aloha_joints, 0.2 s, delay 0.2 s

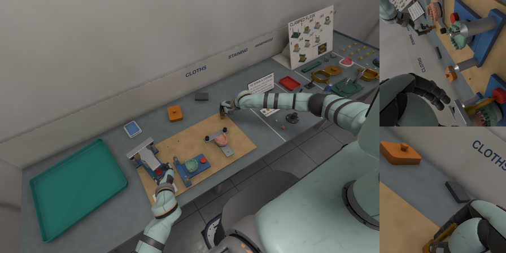R joints 42 41 -57 74 50 -46 66, 560 -200 44, 1 21 -98, 100 -1 0, 0, tips 13 31 104, 14 47 105, 6 37 60. L joints -2 58 -36 131 0 -47 6, 389 249 148, 77 36 -53, -43 90 0, 33, tips 12 -16 104, 20 -62 105, 5 -62 105. Torso joints 395. Base. Camera 63 234 827, 54 -25 -80, -50 -86 -8
[-0.031, 1.014, -0.628, 2.284, -0.005, -0.818, 0.110, 0.41, 0.012, -0.016, 0.104, 0.020, -0.062, 0.105, 0.005, -0.062, 0.105, 0.733, 0.711, -0.991, 1.294, 0.879, -0.807, 1.148, 0.00, 0.013, 0.031, 0.104, 0.014, 0.047, 0.105, 0.006, 0.037, 0.060, 0.395, 0.000, 0.000, 0.000]

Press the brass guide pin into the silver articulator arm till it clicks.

[-0.033, 1.014, -0.627, 2.285, -0.006, -0.818, 0.110, 0.41, 0.013, -0.016, 0.105, 0.019, -0.062, 0.105, 0.005, -0.063, 0.105, 0.738, 0.799, -0.956, 1.502, 0.932, -0.960, 1.237, 0.00, 0.014, 0.042, 0.101, 0.015, 0.037, 0.102, 0.006, 0.037, 0.057, 0.395, 0.000, 0.000, 0.000]
